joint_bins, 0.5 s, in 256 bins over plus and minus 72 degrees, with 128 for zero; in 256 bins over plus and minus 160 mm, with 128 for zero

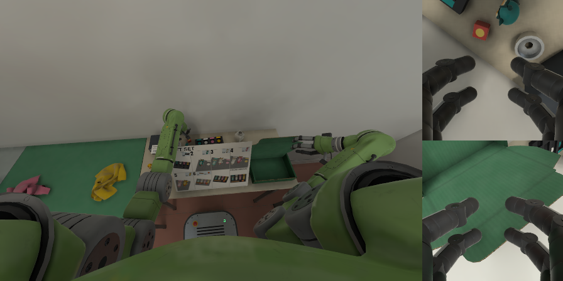R joints 60 -8 61 60 113 -160 -41, 404 -455 1057, 43 45 -78, 20 80 57, 25, tips 18 -21 147, 18 20 147, -18 20 146, -18 -20 146. L joints -9 2 48 47 24 -96 -14, 619 135 926, 30 3 -95, -60 79 -16, 34, tips 18 25 147, 18 -25 147, -18 -25 147, -18 25 147. Torso joints 826. Base. Head -5 58. Camera 102 -8 1658, 53 -5 -85, -9 -100 0

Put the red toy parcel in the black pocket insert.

122 142 96 133 61 154 69 51 128 128 128 128 128 128 128 128 128 128 128 128 124 145 113 116 121 136 102 69 128 128 128 128 128 128 128 128 128 128 128 128 126 128 128 128 128 128
